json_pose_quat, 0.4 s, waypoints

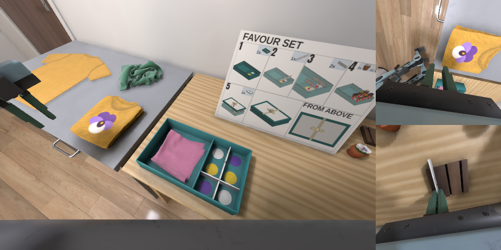R 475 -726 31, 2 1 -100, 44 90 1, 2. L 428 357 171, -7 -15 -99, 90 -43 0, 20. Base. Head 0 53. Camera 215 0 431, 60 0 -80, 0 -100 0
{"right": {"position": [0.475, -0.726, 0.031], "rotation": [0.008, 0.228, 0.974, 0.006], "gripper": 0.002}, "left": {"position": [0.428, 0.357, 0.171], "rotation": [0.046, 0.843, 0.532, -0.071], "gripper": 0.020}, "base": [0.000, 0.000, 0.000], "head": [0.001, 0.929]}

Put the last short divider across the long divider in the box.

{"right": {"position": [0.475, -0.726, 0.054], "rotation": [0.008, 0.223, 0.975, 0.006], "gripper": 0.000}}
